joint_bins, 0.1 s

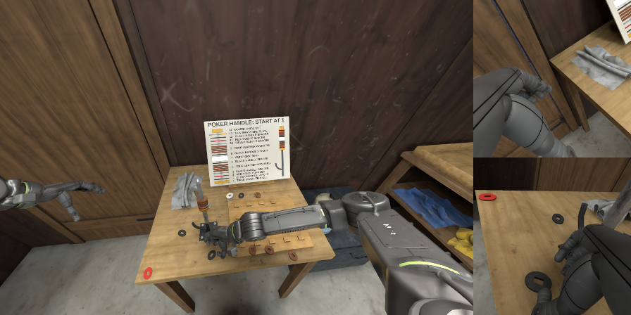R joints 59 40 -99 114 39 -31 60, 379 18 21, -26 35 -90, 77 63 2, 23, tips 13 14 90, 13 64 91, 5 37 62, -9 34 55, -18 33 50. L joints 110 78 -120 93 117 -44 -6, 521 371 202, -9 -33 -94, -97 26 0, 81, tips 13 10 103, 18 -89 104, 3 -90 105, -11 -90 102, -24 -88 86. Torso joints 719. Base. Camera 138 -16 621, 76 -16 -62, -21 -98 0

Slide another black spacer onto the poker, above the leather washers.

125 126 129 126 125 129 128 74 128 128 128 128 128 128 128 128 128 128 128 128 128 128 128 128 128 128 128 128 128 128 255 128 128 128 128 128 128 128 128 128 128 128 128 128 128 128 128 128 128 128
